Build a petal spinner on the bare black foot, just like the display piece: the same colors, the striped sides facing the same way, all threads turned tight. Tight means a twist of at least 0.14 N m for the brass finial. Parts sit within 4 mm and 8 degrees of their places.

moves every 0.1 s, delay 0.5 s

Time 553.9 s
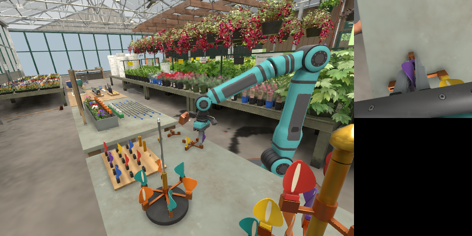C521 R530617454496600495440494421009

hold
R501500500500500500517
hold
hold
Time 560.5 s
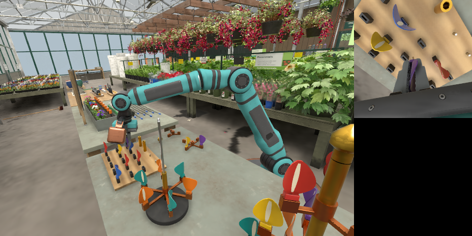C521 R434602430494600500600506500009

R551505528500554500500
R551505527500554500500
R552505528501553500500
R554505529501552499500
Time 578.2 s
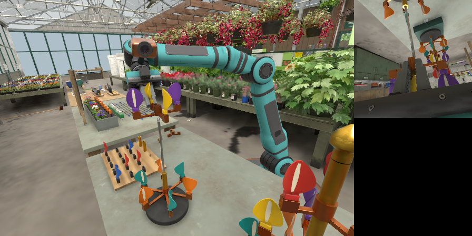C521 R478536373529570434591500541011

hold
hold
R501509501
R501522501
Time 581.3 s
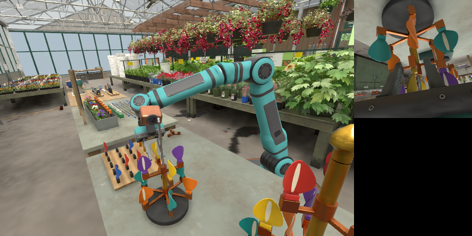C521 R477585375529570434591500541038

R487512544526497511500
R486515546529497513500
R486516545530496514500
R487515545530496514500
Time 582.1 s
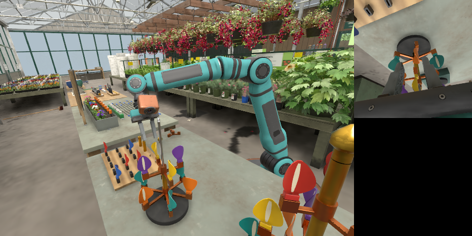C521 R467579399519591462590500544034

R486511544529497516500
R485510544529496517500
R484513546527496516500
R483518549524496515500
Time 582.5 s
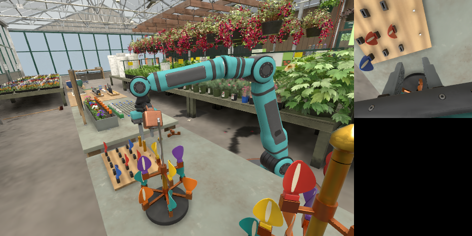C521 R461585416501600499587500549034

R485522545518498511500
R490523533510499506500
R495518518504499503500
R499510508
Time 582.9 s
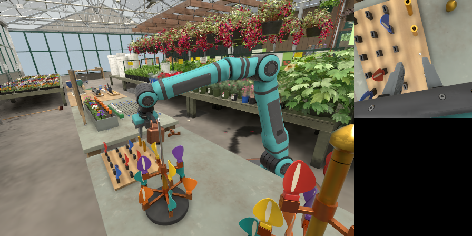C521 R454590433478591535585500553034

hold
hold
hold
R502505500
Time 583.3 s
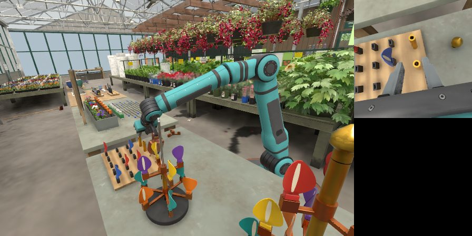C521 R448598449464576554583500556034

R502512500
R502517500
R501517500
R501514500
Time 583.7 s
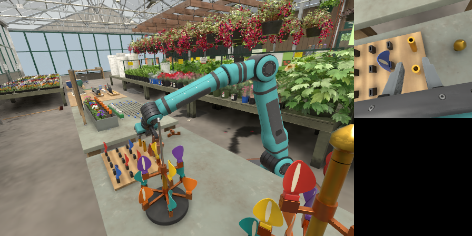C521 R447601451463575554583500556034

R501511500
R501506500
R501502500500500500466
hold
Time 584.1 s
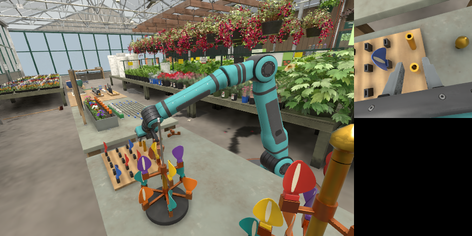C521 R447606451463575554583500556034

hold
hold
R502497500
R502490500
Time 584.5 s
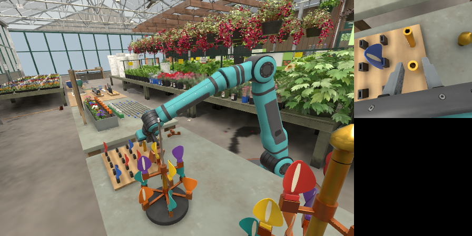C521 R447610451463575554583500556034

R502480499
R504467495
R508457488500498500500
R514449474500494500500
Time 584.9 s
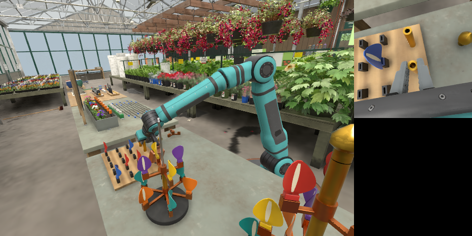C521 R447610451463575554583500556016

R520446461500489500500
R524447452501483500500
R525449449500478500500
R525451448500475500500
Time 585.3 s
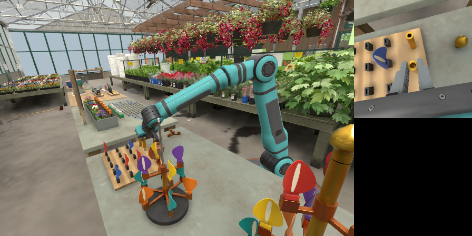C521 R448602449463575554583500556016

R525452447500473501500
R526452446500472501500
R526452446499472500500
R527452446499472500500
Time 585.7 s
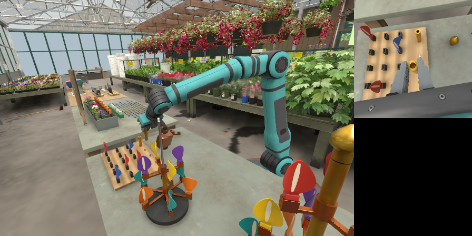C521 R456583435455575548572499569016

R527452445500471500500
R527451444500471500500
R527451445500472500500
R528452445499474500500
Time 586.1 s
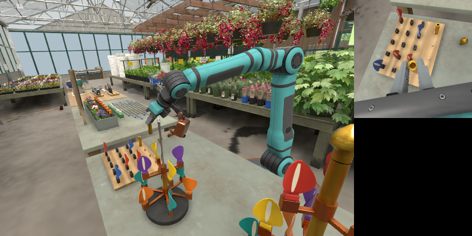C521 R466565415441575529544500590016

R529452446499477501500
R528453447499482501500
R526455450499487500500
R522463460500492500500
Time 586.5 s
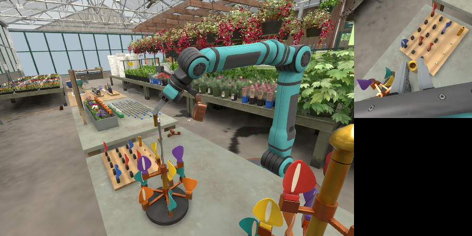C521 R477547394435576506508499600016

R516472471
R509484484
hold
hold
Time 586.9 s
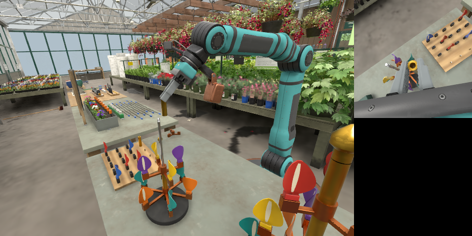C521 R488529374435575488481500598016

hold
hold
R494502497
R487505493
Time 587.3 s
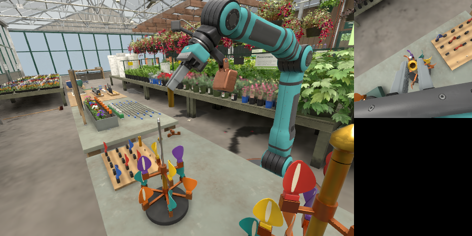C521 R494520364436575485476499597016

R480508489
R479507489
R483507491
R488507494
R495509497
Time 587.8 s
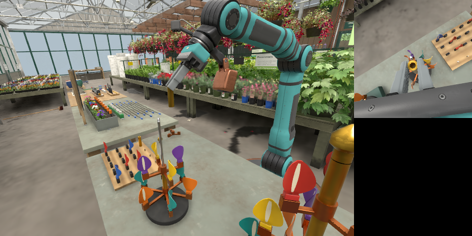C521 R493520364436575484476500597016

R499511500
R502513501
R502516501
R502523500
